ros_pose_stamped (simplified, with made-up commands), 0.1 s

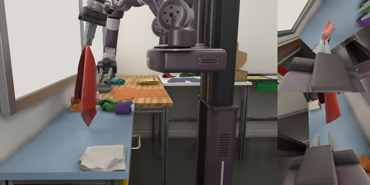R 351 -119 983, 2 83 -55, 100 -4 -2, 32. L 383 71 1157, 26 0 -97, -79 -57 -22, 2. Base. Camera 183 993 1136, 0 -98 -19, -100 0 -1
right_pose: {position: {x: 0.3506, y: -0.1190, z: 0.9832}, orientation: {x: -0.637, y: -0.609, z: -0.335, w: 0.333}}
right_gripper: {position: 0.0318}
left_pose: {position: {x: 0.3826, y: 0.0709, z: 1.1568}, orientation: {x: -0.879, y: 0.458, z: -0.117, w: 0.062}}
left_gripper: {position: 0.0022}
base: {forward: 0.0000, left: 0.0000, turn_left: 0.000}

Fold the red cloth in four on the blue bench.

right_pose: {position: {x: 0.3505, y: -0.1174, z: 0.9832}, orientation: {x: -0.637, y: -0.609, z: -0.335, w: 0.333}}
left_pose: {position: {x: 0.3819, y: 0.0723, z: 1.1570}, orientation: {x: -0.879, y: 0.459, z: -0.117, w: 0.062}}
left_gripper: {position: 0.0030}
base: {forward: 0.0001, left: -0.0001, turn_left: 0.000}
